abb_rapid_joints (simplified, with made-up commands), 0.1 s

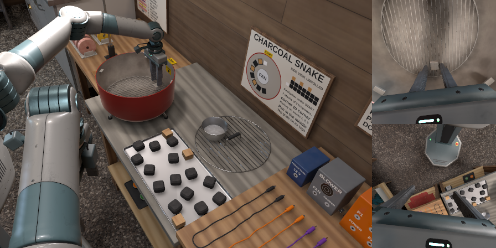R joints 113 26 -76 123 -59 98 -78, 381 -80 441, 0 0 -100, 0 100 0, 128. L joints 99 78 -122 61 103 -71 16, 471 782 124, 0 0 -100, -59 81 0, 40. Torso joints 677. Base. Camera 578 -454 1034, 3 72 -70, 100 -1 3
T_ROB_R: MoveAbsJ [113.2,25.8,-76.5,123.3,-58.7,97.7,-77.9], v10, fine, tool0;
T_ROB_R: g_MoveTo 128.0;
T_ROB_L: MoveAbsJ [98.6,78.0,-121.5,61.0,103.5,-71.2,16.2], v10, fine, tool0;
T_ROB_L: g_MoveTo 40.0;
Set_torso [677.4];
Set_base [0.0,0.0,0.0];

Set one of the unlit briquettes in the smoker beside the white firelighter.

T_ROB_R: MoveAbsJ [113.2,25.9,-76.4,123.3,-58.7,97.7,-77.9], v10, fine, tool0;
T_ROB_L: MoveAbsJ [106.0,80.6,-118.0,68.1,97.2,-80.0,22.2], v300, fine, tool0;
Set_base [-0.1,0.0,0.0];
